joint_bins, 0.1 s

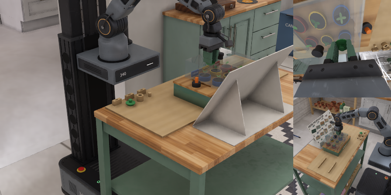R joints -10 35 80 -1 66 10, 580 66 171, -1 0 -100, 1 -100 0, 25. Torso joints 502. Camera 1665 -1309 833, -66 62 -43, 69 73 -1

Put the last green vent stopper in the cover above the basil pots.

128 127 128 128 129 128 69 128
